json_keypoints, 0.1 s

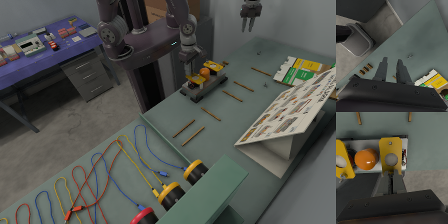R 307 29 113, 0 -1 -100, 14 -99 1, 12. L 309 492 150, 0 0 -100, 77 64 0, 27. Base. Camera 807 -448 618, -56 34 -75, 64 76 -13
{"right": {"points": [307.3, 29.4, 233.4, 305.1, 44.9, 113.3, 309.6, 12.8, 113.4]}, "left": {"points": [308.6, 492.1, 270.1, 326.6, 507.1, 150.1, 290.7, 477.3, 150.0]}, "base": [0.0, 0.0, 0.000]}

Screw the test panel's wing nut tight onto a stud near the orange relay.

{"right": {"points": [307.9, 29.5, 232.7, 310.8, 38.3, 112.7, 304.3, 19.3, 112.8]}, "left": {"points": [308.7, 492.0, 270.0, 326.6, 507.0, 150.0, 290.8, 477.3, 150.0]}, "base": [0.0, -0.2, 0.000]}
